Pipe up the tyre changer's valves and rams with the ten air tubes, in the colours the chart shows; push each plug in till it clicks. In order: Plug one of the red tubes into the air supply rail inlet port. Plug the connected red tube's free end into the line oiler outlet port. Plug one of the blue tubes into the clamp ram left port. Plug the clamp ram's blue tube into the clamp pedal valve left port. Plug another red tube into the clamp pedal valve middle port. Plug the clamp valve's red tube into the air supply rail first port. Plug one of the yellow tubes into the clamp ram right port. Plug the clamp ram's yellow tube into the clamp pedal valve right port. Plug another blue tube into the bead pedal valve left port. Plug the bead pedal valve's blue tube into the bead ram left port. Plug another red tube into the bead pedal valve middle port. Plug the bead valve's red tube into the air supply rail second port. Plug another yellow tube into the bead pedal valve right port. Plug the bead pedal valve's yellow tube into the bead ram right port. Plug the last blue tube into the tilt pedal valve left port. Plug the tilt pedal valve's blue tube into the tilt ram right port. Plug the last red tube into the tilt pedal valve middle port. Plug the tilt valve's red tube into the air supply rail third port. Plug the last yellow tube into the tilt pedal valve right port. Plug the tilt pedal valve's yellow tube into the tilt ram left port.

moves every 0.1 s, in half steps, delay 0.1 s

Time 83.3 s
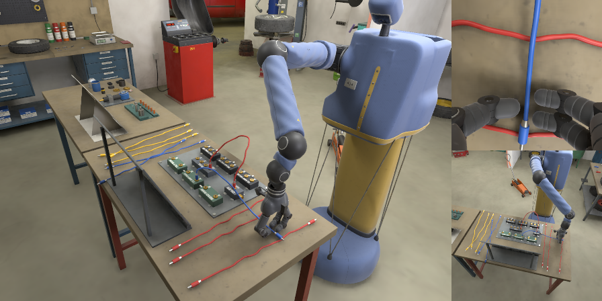C531 R543711454500600500577500564016t500480658i515518660m485518660e547576555

hold
hold
R502496500
R502494500
hold
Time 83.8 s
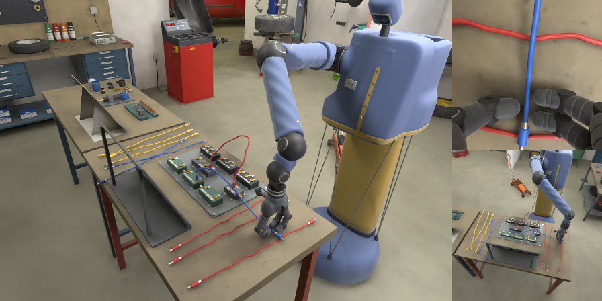C531 R543711454500600500577500564015t500480658i515518660m485518660e547577555

hold
R502496501
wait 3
Rt500504500i500495500m500495500
hold
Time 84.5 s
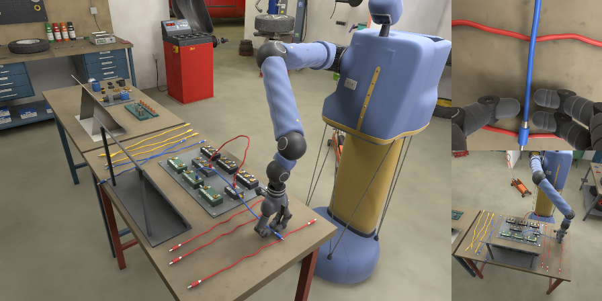C531 R543711454500600500577500564015t500480658i515518660m485518660e547576556

Rt500504500i500495500m500495500
Rt500504500i500495500m500495500
R502498500i500495500m500495500
Rt500503500i500495500m500495500
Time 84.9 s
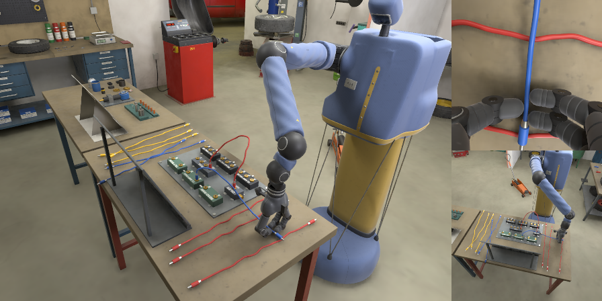C531 R543711454500600500577500564004t500485658i515512660m485512660e547576556

Rt500504500i500495500m500495500
Rt500502499i500494499m500494499
Rt500500499i500494499m500499499
Ri500493499
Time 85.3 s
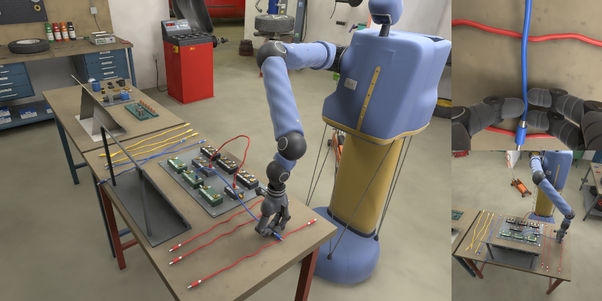C531 R543711454500600500577500564001t500485660i515509661m485509661e547576555

Rt500508496i500495496m500494496
Rt500512493i500493494m500490494
Rm500490495
Rt500510494
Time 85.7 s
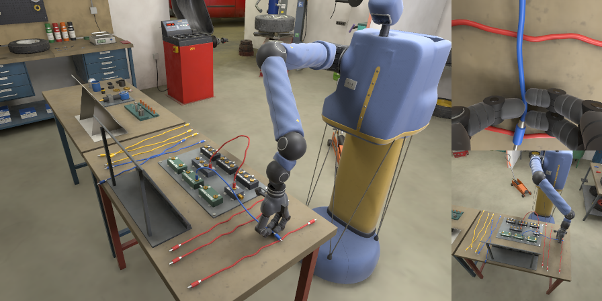C531 R543711454500600500577500564000t500487658i515507660m485508660e547576555

hold
hold
hold
R502494501
R502488501
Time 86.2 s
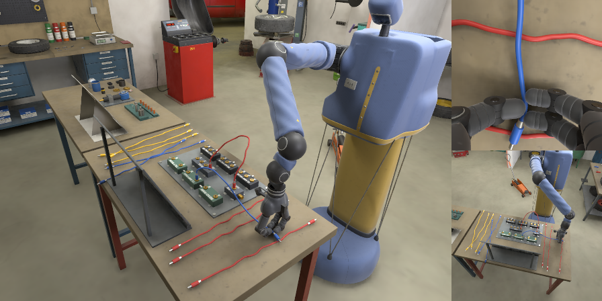C531 R543711454500600500577500564000t500487658i515507660m485507660e547576555

R502478501
R504464501
R504448499
R502452500
